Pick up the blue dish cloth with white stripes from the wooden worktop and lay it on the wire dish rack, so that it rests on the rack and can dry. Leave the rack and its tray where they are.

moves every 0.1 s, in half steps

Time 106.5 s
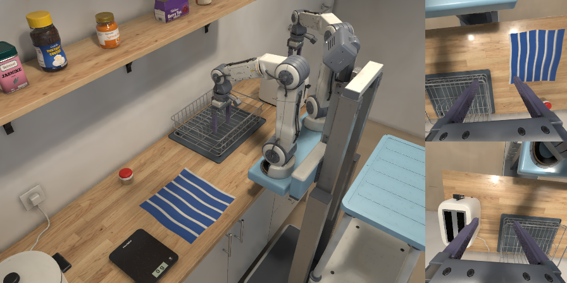C540 R601715636500600500438500421080e623643566 L510731537500600500438500421080e565643495

hold
R495504491500498500500 L498502494500498500500
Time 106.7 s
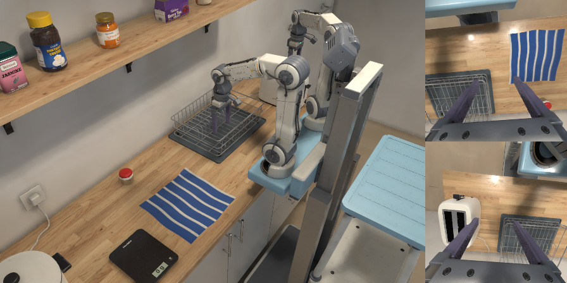C540 R601715636500600500438500421080e623643566 L510731537500600500438500421080e565643495

R486510477500494500496 L495506485500494500496
R470520453500488500500 L488512470500488500500
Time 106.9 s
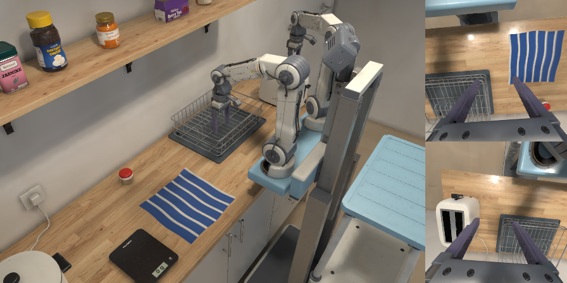C540 R600715634500600500439500421076e623643565 L510732536500600500439500421076e566643495

R454530428500482500500 L482518455500482500500
R442538409500478500500 L478524444500478500500
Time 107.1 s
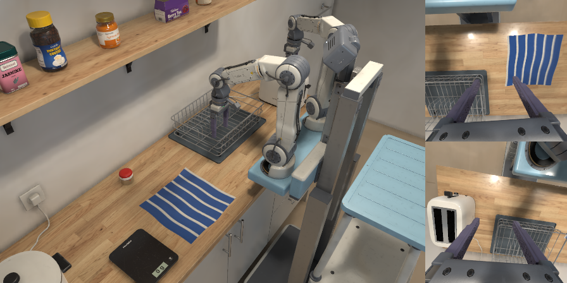C540 R597718629500600500443500418076e625644562 L508733532500600500443500418076e566643495

R436542396500474500495 L476528436500474500495
R433544393498474501500 L475530433500474500500
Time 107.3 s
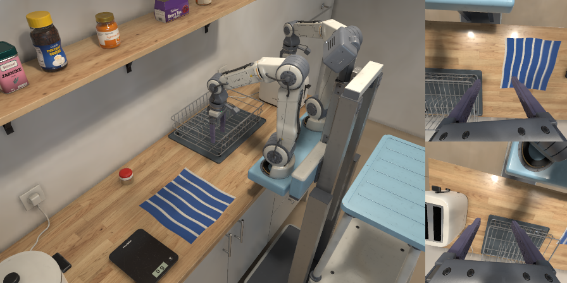C540 R591722620501600500449501414071e628644558 L506736527500600500450500414071e566643495

R432546391499472503497 L473530433500472500497
R432546391499474503500 L473530433498472501500
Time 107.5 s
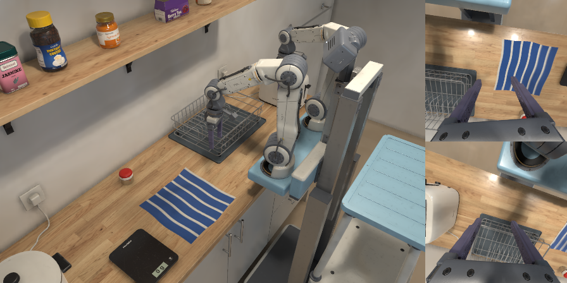C540 R583727608501600500459501409068e632645557 L503739519500600501459501409068e565643496

R432546391499472503500 L475532433498472501500
R432546391498472501500 L475532433498474501500
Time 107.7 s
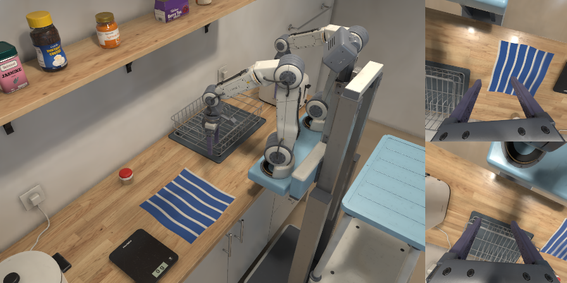C540 R577731598500600501467501406068e635645559 L501742513500600500467500406068e563643496

R432548389498472501495 L475532433500472500495
R432548389498472501500 L473532433500472500500
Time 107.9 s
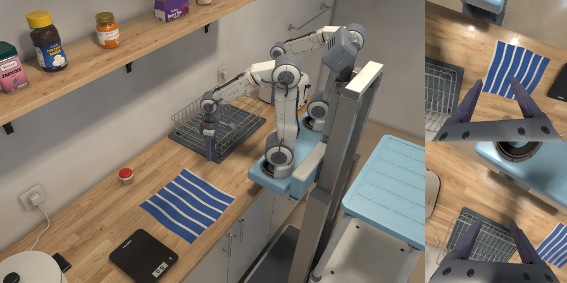C540 R571735589501600501475501403063e635645562 L498745507501600501475501403063e561643497

R430548390498472501500 L473534433498472501500
R430548392498472501500 L473534433498472501500
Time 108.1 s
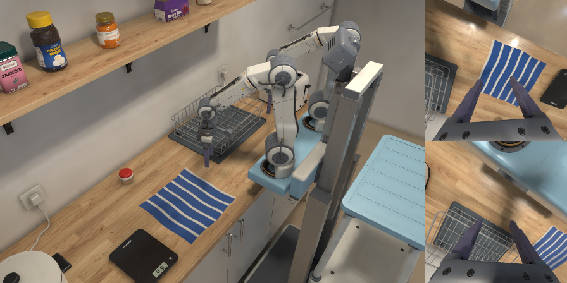C540 R565739579501600501484501401063e631644566 L496748501500600500484500401063e558644496

R430548392498472501495 L475534433498472501495
R430550392499472503500 L475534433499472503500
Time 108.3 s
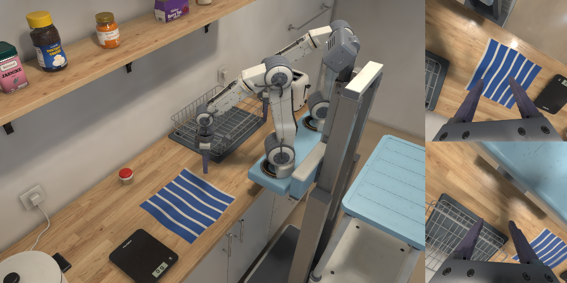C540 R561743572501600501490501400058e624643568 L494750497500600500490500400058e554644496

R430550392499472503500 L475536433498472501500
R430552392498470501500 L473536433500470500500
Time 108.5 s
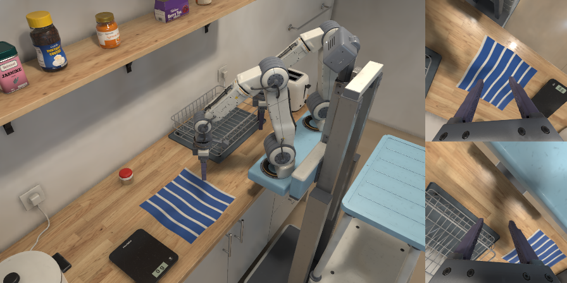C540 R553748560500600501501501400058e616644568 L491754489500600500501500400058e550645495

R430552392498470501496 L473538433500470500496
R430552392498470501500 L473538435500470500500
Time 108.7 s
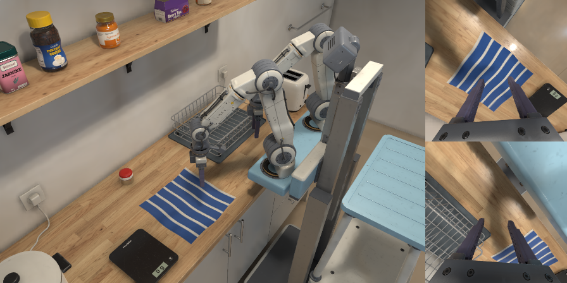C540 R547753551501600501511501401054e606645565 L489758483500600501511501401054e545646493

R430552392499470503500 L475540434498470501500
R430554392498470501500 L475540434498470501500
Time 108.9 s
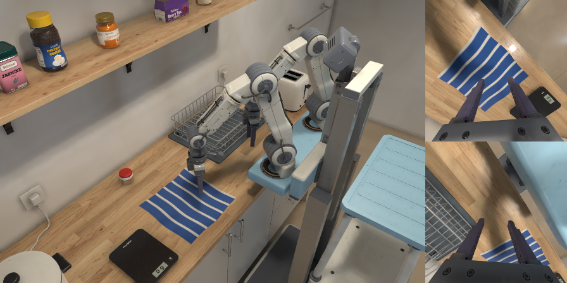C540 R541758541500600501520501402054e597647561 L486761478500600500520500402054e540647490

R428556393498470501496 L475542434498470501496
R431558394498468501500 L475544434500470500500
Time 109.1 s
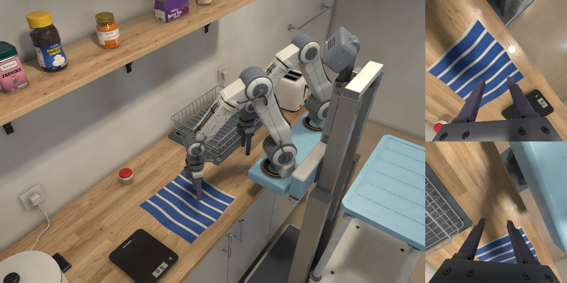C540 R535762531501600501529501404050e589651555 L484765472500600500529500404050e535649487

R432558396498468501500 L475546434500468500500
R433560395498468501500 L475548434500468500500
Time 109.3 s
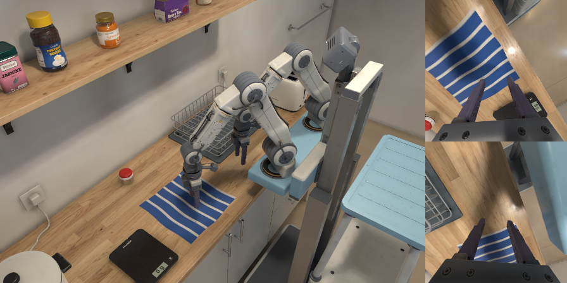C540 R529768522501600501538500408050e582656549 L482769466500600501539500408050e530652484

R434560397498468501500 L474550437498466501500
R435562401499466503500 L474554439498466501500
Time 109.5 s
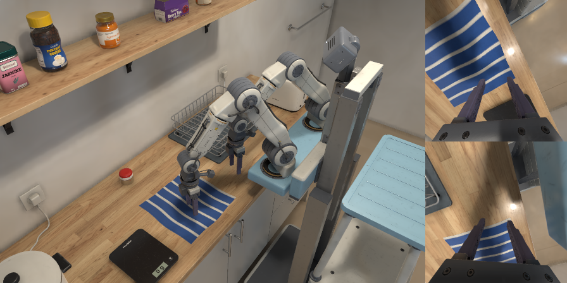C540 R523773513501600501548500412050e575663543 L479774460500600500548500412050e526655480

R438562404499466503497 L477556440498468501497
R449556419499470503500 L482550449500472500497
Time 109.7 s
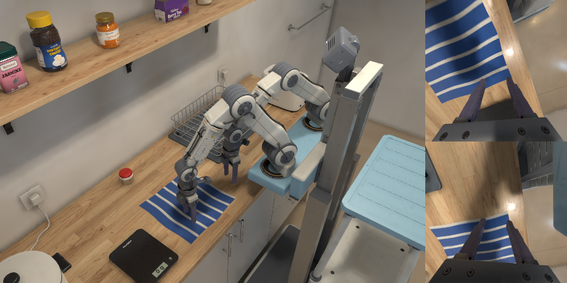C540 R519777506500600501554500416048e570670537 L478778456500600500555500416047e521658476

R461544441498478501500 L486540462500478500500
R476526464500486500500 L491524478499486503500
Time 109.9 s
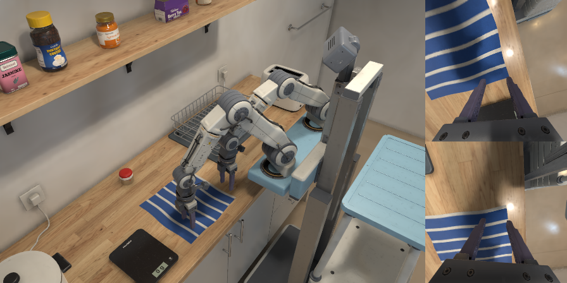C540 R515782500500600500561500421047e566676533 L476782452501600501561500421047e518662473

R488512483 L494512489499492503500
hold
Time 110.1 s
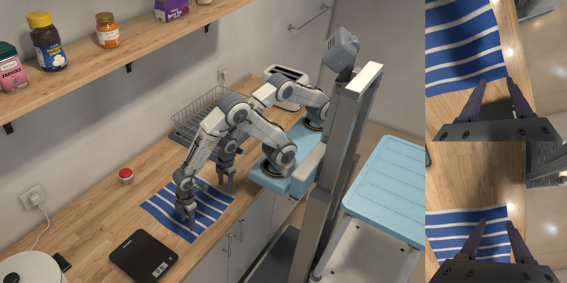C540 R514783498500600501563500422047e565679531 L476783451500600500563500423047e517663472

hold
R501502502 L501500502
R500512500 L501512502
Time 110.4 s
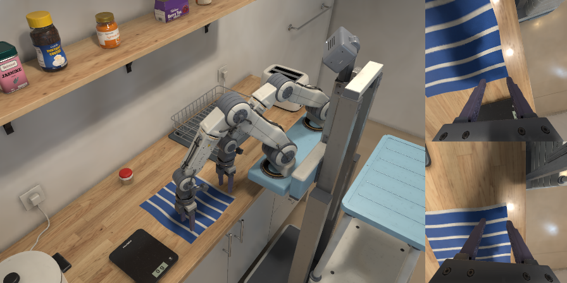C540 R514783498500600501563500422047e565679531 L476783451500600500564500423047e517663472

R498526501 L498526501
R497550499 L498550501500502500500
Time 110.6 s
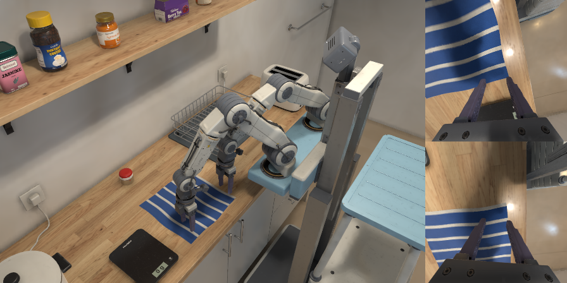C540 R514785498500600501563500422047e564680531 L476785451500600500564500423047e516664471

R497564499 L496564499
R500568500 L498566501
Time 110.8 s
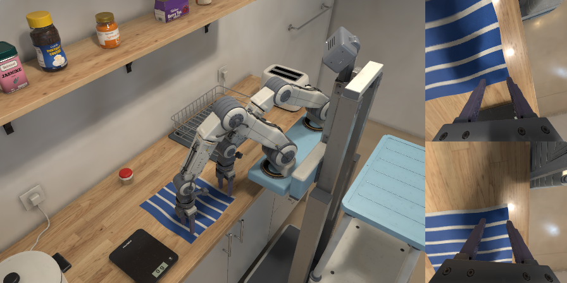C540 R513789498500600501563500422047e563683530 L475789451500600500563500422047e513667470

R500558500 L498558501
R500542500 L500542500
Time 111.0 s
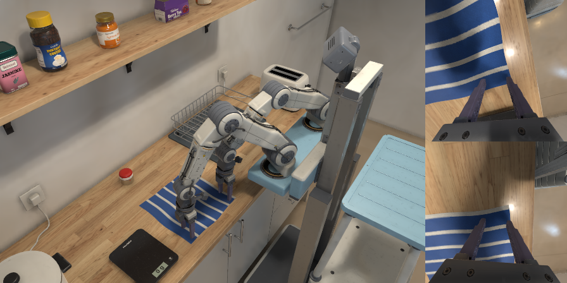C540 R513795498500600501563500422047e561687529 L475795451500600500563500422047e510670468

R500530500 L500530500
L500516500
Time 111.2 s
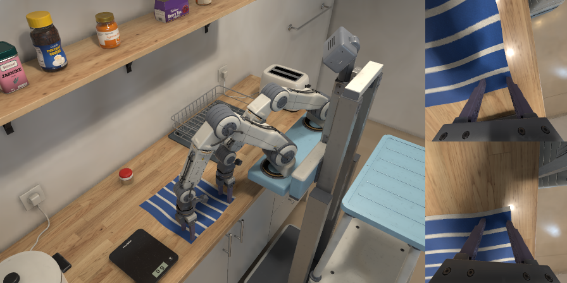C540 R513799498500600501563500422047e560688528 L475800451500600500563500422047e508672468

R500508500498500501489 L500508500500500500489
R502508499
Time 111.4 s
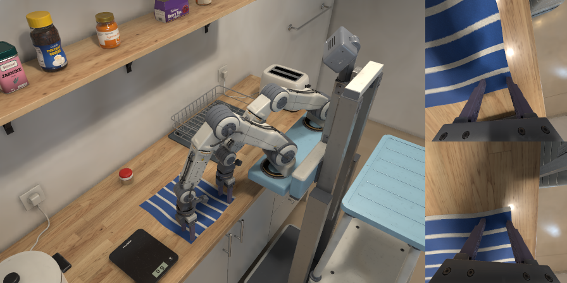C540 R513800498500600500563500422045e560688528 L475800451500600500563500422037e508672468

R502508499500500500490 L499508503500500500490
R504508499502500499490 L497508505500500500490
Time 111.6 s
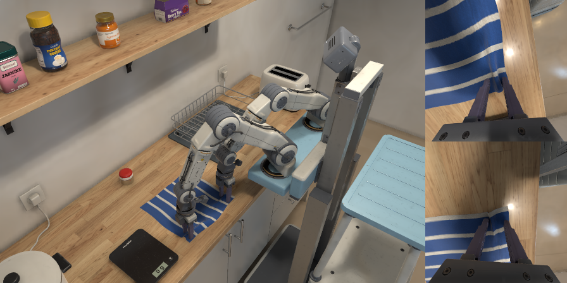C540 R513800498500600499563500422035e560688528 L475800451500600500563500422028e508673468

R504508499502500499490 L497508505502500499490
R504508499502500499490 L497506505502500499490
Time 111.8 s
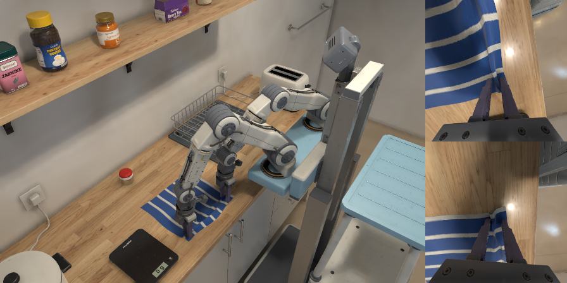C540 R513800497500600500563500422025e560688528 L475800451500600499563500422018e508673468

R506508498500500500490 L497508505502500499491
R506508498500500500492 L497508505500500500492
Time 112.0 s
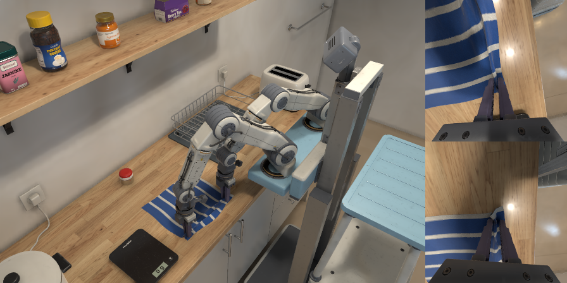C540 R513800497500600500563500422015e560688528 L475800451500600500563500422008e508673468

R506508498500500500493 L497508505500500500495
hold
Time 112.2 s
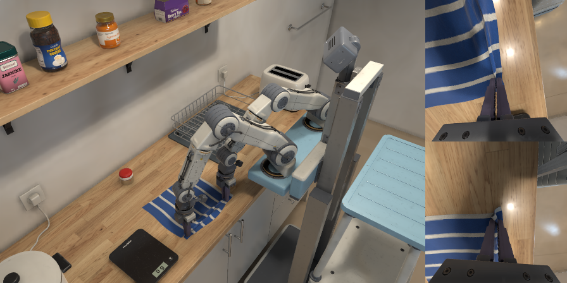C540 R514800497499600500563500422006e561688528 L474800452500600499563500422002e508673468

R502508499502500499495
hold
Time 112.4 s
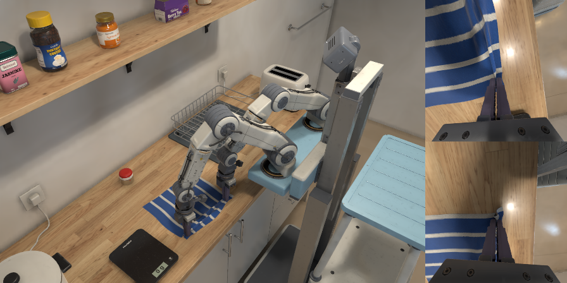C540 R514800497499600500563500422002e561688528 L474800452500600499563499422002e508673468

hold
R503508501
hold
R503498501 L501498502
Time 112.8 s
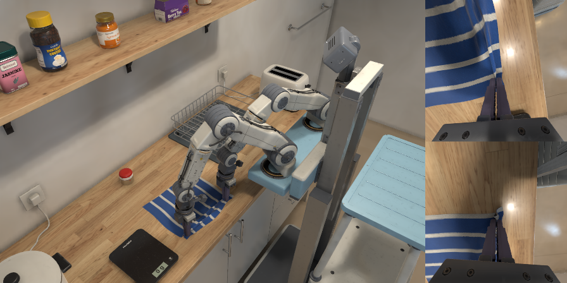C540 R514800497499600500563500422002e561688528 L474800452500600499563500422002e508673468

R503482501 L501482502
R501454504 L499454504
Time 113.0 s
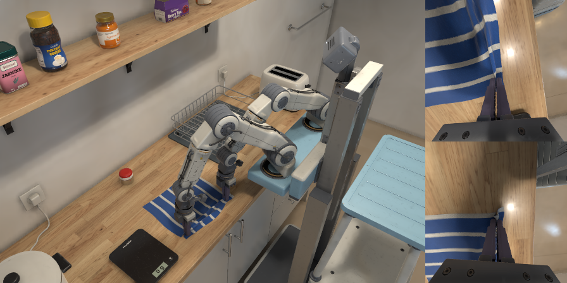C540 R514798497500600500563500422002e561688528 L474798452500600500563500422002e508672469

R499422509 L499422509
R495402516 L497402516
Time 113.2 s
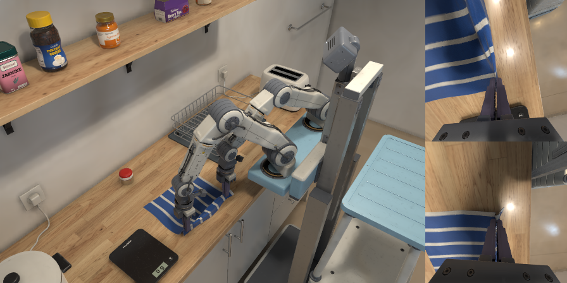C540 R514793497499600500563501422002e563684529 L474793453500600500563500422002e511668470

R491394524 L495392523
R489388531499498498500 L493388530500498500500
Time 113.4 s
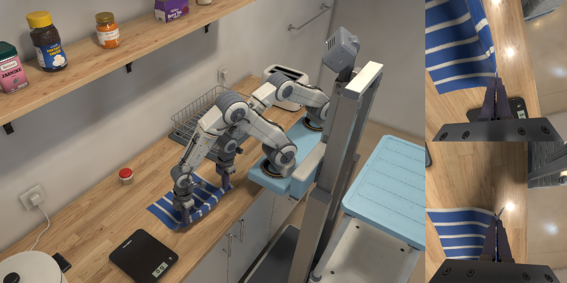C540 R513781500500600500563500423002e565679532 L473781455500600500563500422002e516663474

R485386538 L489388537
R483386545500498500500 L489388543
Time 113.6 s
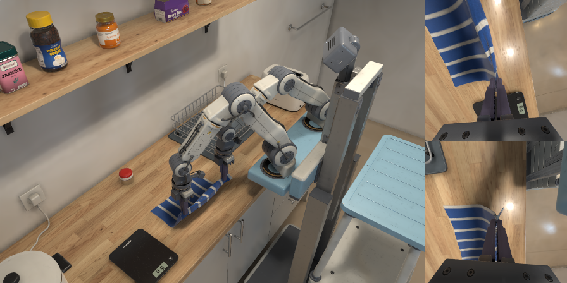C540 R512773502500600500564500423002e567674535 L473773458500600499564500423002e521658478

R481388548500498500500 L487388546502498499500
R479388553502496499500 L487388550502496499500
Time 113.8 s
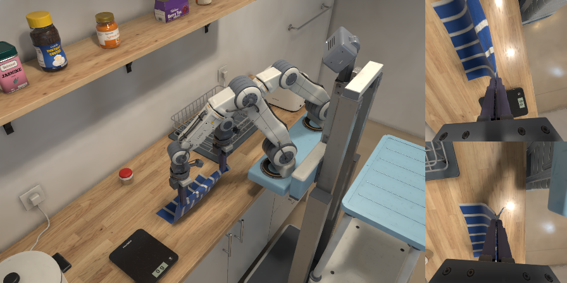C540 R510763507500600500564500423002e569669539 L472763462500600499564500423002e526654482

R478388555 L485388553
R477390560502496499500 L483390558500496500500
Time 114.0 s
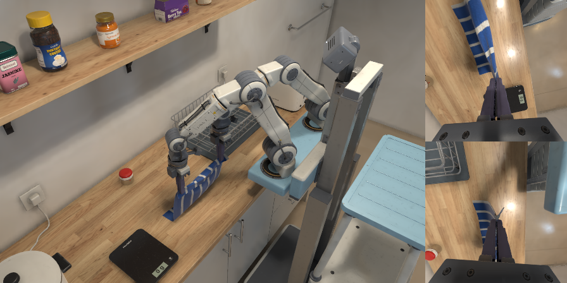C540 R508751513500600500565500424002e571666543 L470751467500600500565500424002e530651485

R476392562500496500500 L483392558500496500500
R476398562 L483398560
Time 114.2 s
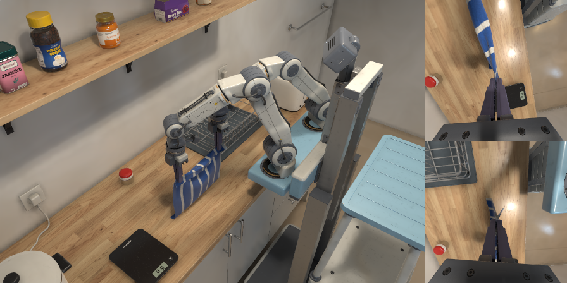C540 R506741518500600500566500425002e572664546 L468741473500600499566500425002e534650488

R477404560500496500500 L484404557502496499500
R481420552 L487420550
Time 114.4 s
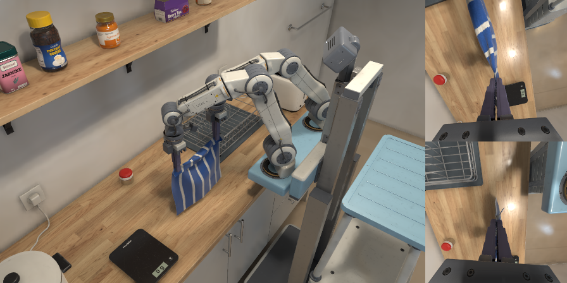C540 R504735522500600500567500426002e572663549 L467734477500600500567500425002e536649490

R485440538 L489440537
R491464524 L493464523
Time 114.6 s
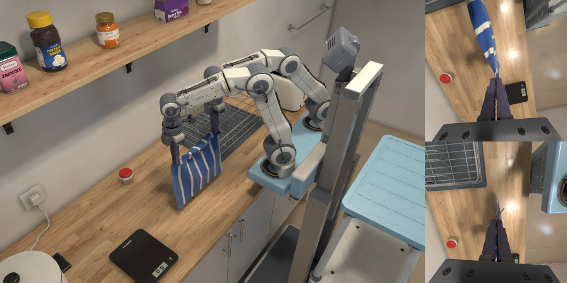C540 R502728526500600500567500426002e572663551 L466728481500600500567500426002e537648492

R495484512
hold
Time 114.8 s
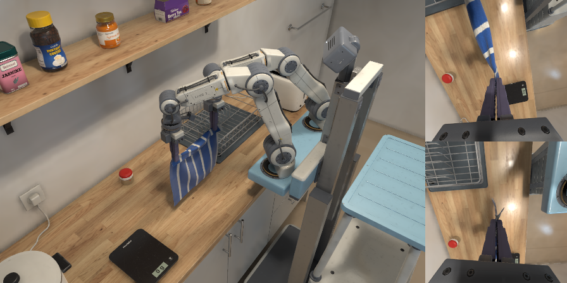C540 R502726528500600500567500426002e572663551 L466726482500600500567500426002e537648492

hold
L500500500
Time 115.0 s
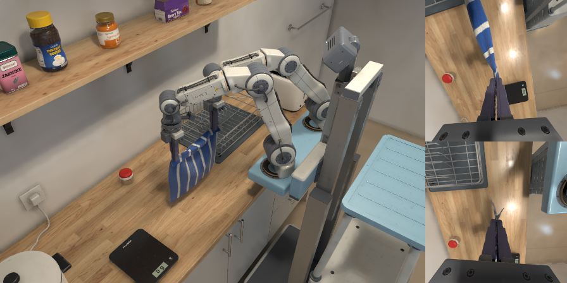C540 R502726528500600500567500426002e571663551 L466726482500600500567500426002e537648492

hold
hold
